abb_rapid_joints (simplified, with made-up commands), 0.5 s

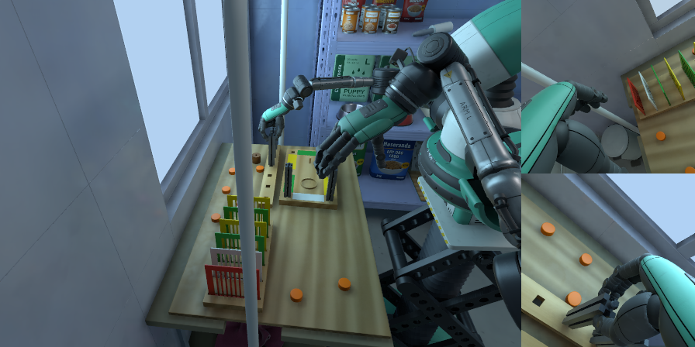R joints 56 71 -50 104 63 -60 27, 546 -342 162, 1 0 -100, 100 7 0, 19, tips 16 30 124, 23 64 125, 7 63 125, -10 40 61, -21 39 56. L joints 114 65 -62 134 91 -110 75, 349 199 418, 0 0 -100, -98 -18 0, 96, tips 15 12 123, 21 -106 124, 4 -106 125, -13 -107 122, -28 -104 102. Torso joints 276. Base. Camera 454 707 754, 11 -80 -59, -99 -12 -1
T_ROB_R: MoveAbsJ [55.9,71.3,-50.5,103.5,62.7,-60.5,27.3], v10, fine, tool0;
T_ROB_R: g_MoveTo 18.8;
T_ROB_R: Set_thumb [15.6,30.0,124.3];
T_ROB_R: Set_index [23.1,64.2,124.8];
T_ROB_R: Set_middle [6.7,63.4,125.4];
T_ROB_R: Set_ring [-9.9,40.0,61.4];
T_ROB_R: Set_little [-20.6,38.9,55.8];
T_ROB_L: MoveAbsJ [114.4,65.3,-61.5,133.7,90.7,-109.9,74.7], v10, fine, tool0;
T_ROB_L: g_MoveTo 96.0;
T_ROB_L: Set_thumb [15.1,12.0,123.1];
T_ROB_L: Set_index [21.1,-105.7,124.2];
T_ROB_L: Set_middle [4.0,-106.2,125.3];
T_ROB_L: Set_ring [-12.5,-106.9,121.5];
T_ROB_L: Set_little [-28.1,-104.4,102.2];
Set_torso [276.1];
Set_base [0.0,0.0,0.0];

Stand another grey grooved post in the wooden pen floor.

T_ROB_R: MoveAbsJ [54.7,78.2,-48.6,117.8,61.0,-65.5,40.3], v150, fine, tool0;
T_ROB_R: g_MoveTo 4.3;
T_ROB_R: Set_thumb [16.3,46.6,118.5];
T_ROB_R: Set_index [22.2,57.6,122.3];
T_ROB_R: Set_middle [6.2,53.4,121.5];
T_ROB_R: Set_ring [-9.9,40.0,58.4];
T_ROB_R: Set_little [-21.0,39.9,52.2];
T_ROB_L: MoveAbsJ [114.4,65.4,-61.5,133.7,90.7,-109.8,74.7], v10, fine, tool0;
